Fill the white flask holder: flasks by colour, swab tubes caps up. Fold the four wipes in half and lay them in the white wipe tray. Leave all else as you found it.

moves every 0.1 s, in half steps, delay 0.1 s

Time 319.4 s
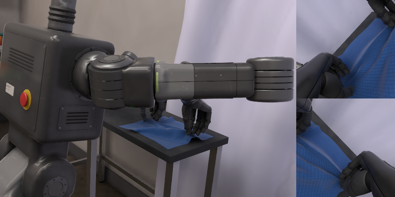C516 R544602517500600500560500580000t516537623i521550625m505549624r488547622l472549609e569537430 L512605549498600503413500451031t515476625i521430626m504430625r487430621l472428609e435575589

L500502500
hold
hold
hold
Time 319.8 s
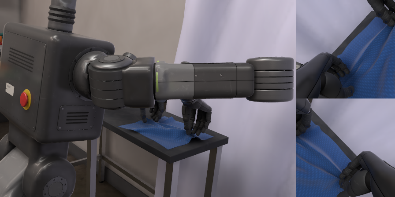C516 R544602517500600500560500580000t516537623i521550625m505549624r488547622l472549609e569537430 L512606549498600503413500451031t515476625i521430626m504430625r487430621l472428609e434575588

L498500499
L498502501
L498504501
L498502501
L498502499
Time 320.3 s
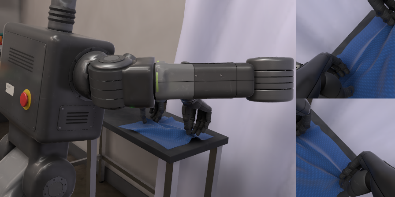C516 R544602517500600500560500580000t516537623i521550625m505549624r488547622l472549609e569537430 L512607549499600503413500451031t515476625i521431626m504430625r487430621l472428609e434576588

L498502499
L498504499
hold
L498504501
Li500500499
hold
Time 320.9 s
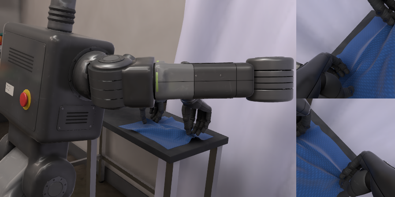C516 R544602517500600500560500580000t516537623i521550625m505549624r488547622l472549609e569537430 L512607549499600504413501451031t515476625i521431626m504430625r487430621l472428609e434576588

hold
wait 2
L498504501499500502500
L498502501i500500501
L498502501499500502500
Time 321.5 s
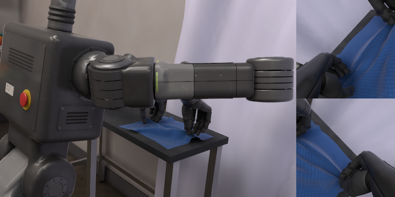C516 R544602517500600500560500580000t516537623i521550625m505549624r488547622l472549609e569537430 L512607549497600503413499451031t515476625i521430625m504430625r487430621l472428609e434576588

hold
hold
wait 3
L496502499500500500500i500499500
hold
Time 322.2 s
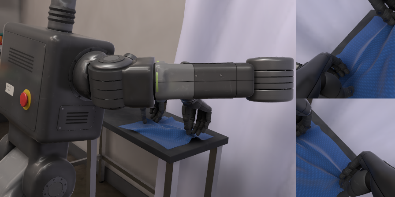C516 R544602517500600500560500580000t516537623i521550625m505549624r488547622l472549609e569537430 L512607550498600502413499451030t515476625i521431625m504430625r487430621l472428609e434576588

Li500499500
L498502499
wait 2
Lt500494500i500504500m500504500r500505500l500505500
Li500505500
L498504499r500505500l500505500
Lt500495500i500506500m500504501r500505500l500505500
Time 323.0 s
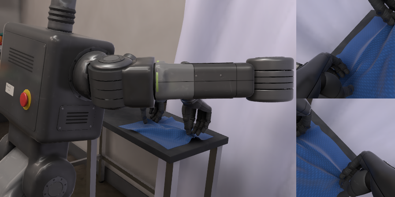C516 R544602517500600500560500580000t516537623i521550625m505549624r488547622l472549609e569537430 L512607549498600502413499451025t515472625i521432626m504433625r487434621l472432609e434576588

Lt500496500i500506500m500504501r500505500l500505500
L495502497t500495500i500501500m500505501r500505500l500505500
Lt500495500i500501499m500506500r500505500l500505500
Lt500495500m500506499r500505500l500505500
